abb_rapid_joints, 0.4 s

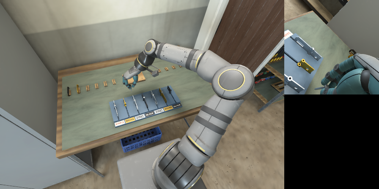R joints 68 49 80 101 -14 59 -73, 460 37 104, 1 0 -100, 13 99 0, 3, tips 12 31 105, 21 47 106, 6 46 105. Torso joints 508. Base. Camera 10 134 623, 58 -20 -79, -32 -95 0
MoveAbsJ [67.5,48.9,80.3,100.6,-13.7,59.5,-72.9], vmax, fine, tool0;
g_MoveTo 2.9;
Set_thumb [12.4,31.0,104.6];
Set_index [20.6,46.7,105.9];
Set_middle [5.6,46.4,104.9];
Set_torso [507.9];
Set_base [0.0,0.0,0.0];

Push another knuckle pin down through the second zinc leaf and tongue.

MoveAbsJ [77.3,47.8,87.3,110.7,-12.2,61.8,-78.3], vmax, fine, tool0;
g_MoveTo 0.0;
Set_thumb [12.5,32.5,103.8];
Set_index [19.9,44.5,104.9];
Set_middle [5.6,46.1,104.7];
Set_base [0.0,0.1,0.0];
